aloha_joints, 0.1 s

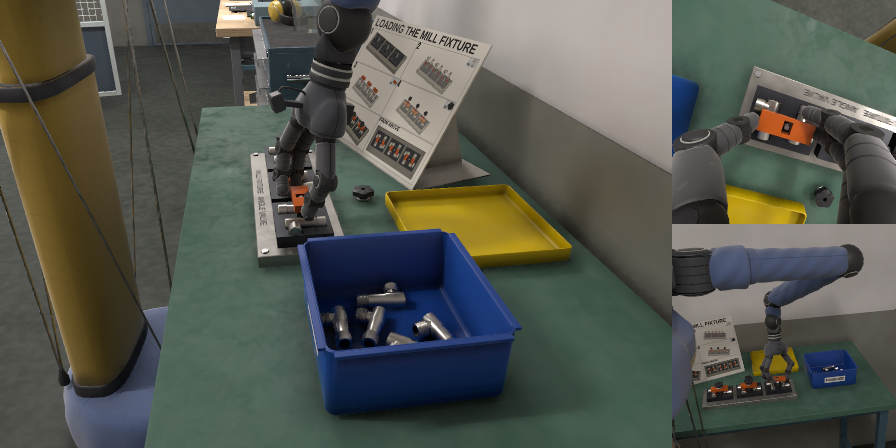R joints 85 67 -120 118 -71 -9 26, 445 -466 84, -26 -5 -97, -39 92 6, 61, tips 0 -43 176, 15 32 177, -15 49 178. Torso joints 938. Base. Camera 485 -1256 456, 2 88 -47, 100 -2 0
[1.478, 1.169, -2.102, 2.063, -1.244, -0.154, 0.455, 0.40, 0.000, -0.043, 0.176, 0.015, 0.032, 0.177, -0.015, 0.049, 0.178, 0.938, 0.000, 0.000, 0.000]

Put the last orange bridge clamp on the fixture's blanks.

[1.469, 1.166, -2.102, 2.056, -1.236, -0.159, 0.451, 0.30, 0.000, -0.032, 0.174, 0.015, 0.033, 0.177, -0.015, 0.030, 0.175, 0.938, 0.000, 0.000, 0.000]
